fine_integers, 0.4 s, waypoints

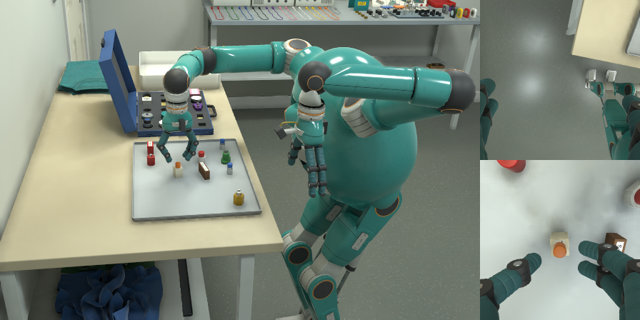R 537 5 73, 0 0 -100, -99 -17 0, 38, tips 0 -28 145, 12 27 147, -12 26 146. L 325 425 211, 1 0 -100, 0 -100 0, 126, tips 0 75 145, 12 -74 147, -12 -74 147. Base. Camera 825 1433 827, -28 -84 -46, -95 30 4
53670,502,7313,23984,-20250,1,3775,0,-2809,14539,1151,2704,14673,-1152,2648,14615,32524,42468,21148,-31407,-28,-115,12610,0,7513,14545,1152,-7408,14653,-1151,-7408,14653,0,0,0

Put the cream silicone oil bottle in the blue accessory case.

53656,490,3667,23976,-20275,-12,3754,0,-2803,14494,1151,2694,14679,-1151,2678,14588,32540,42504,21139,-31408,-30,-118,12610,0,7516,14543,1152,-7410,14652,-1151,-7410,14652,0,5,0
